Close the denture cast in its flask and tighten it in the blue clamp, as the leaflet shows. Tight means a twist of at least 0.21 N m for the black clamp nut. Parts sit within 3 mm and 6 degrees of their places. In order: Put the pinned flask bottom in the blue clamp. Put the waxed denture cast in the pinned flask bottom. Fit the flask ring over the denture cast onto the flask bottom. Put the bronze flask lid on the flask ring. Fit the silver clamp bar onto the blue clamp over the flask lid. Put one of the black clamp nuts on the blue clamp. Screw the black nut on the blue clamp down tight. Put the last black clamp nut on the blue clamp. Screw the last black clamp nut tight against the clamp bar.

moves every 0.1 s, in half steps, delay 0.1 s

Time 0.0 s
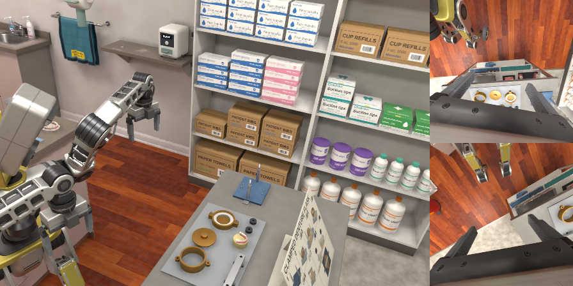C531 R408698430500600500567500575110e356660383 L442677547500600500567500575110e416636481

hold
R500494500 L500494500
R500480500e500482500 L500480500e500482500
R500464500e500464500 L500464500e500464500
R500458500e500456500 L499458502e500456500
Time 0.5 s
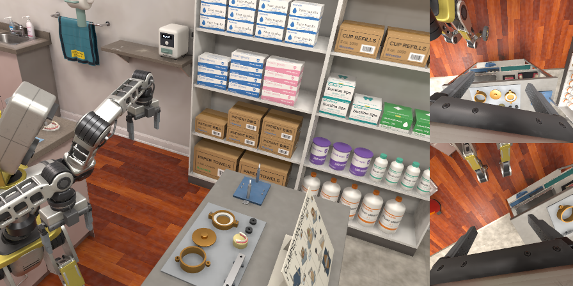C531 R408695430500600500567500575110e356659383 L442674547500600500567500575110e416635481

R500462500e500460500 L500462500e500458500
R500474500e501470498 L500474500e501470498
hold
hold
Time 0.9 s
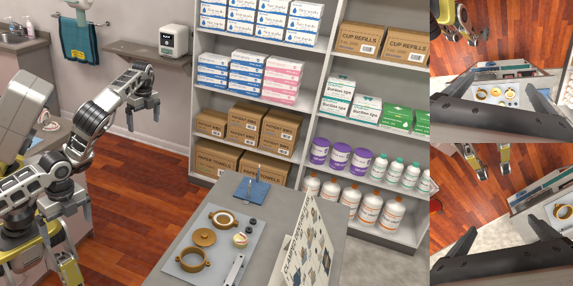C531 R408688430500600500567500575110e356650383 L442667547500600500567500575110e417626481

hold
hold
hold
B500500501
B500500505
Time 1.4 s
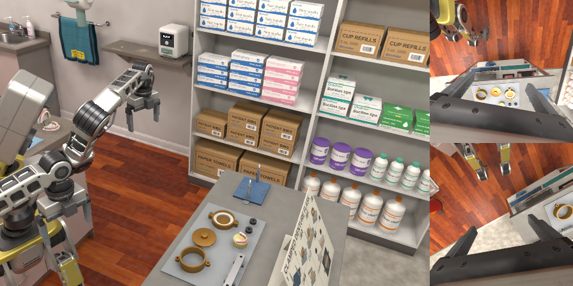C531 R408688430500600500566500575110e356650383 L442667547500600500566500575110e417626481

B500500511
B500500518
B500500525
B500500531
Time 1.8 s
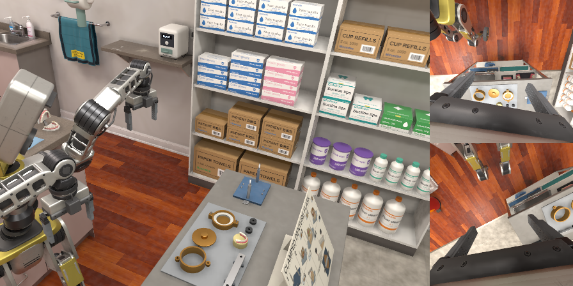C531 R411688433500600500563500578110e361650384 L439667552500600500563500578110e416626485

B500500537
L499500502 B500500543
R501500503 B500500549
B500500555
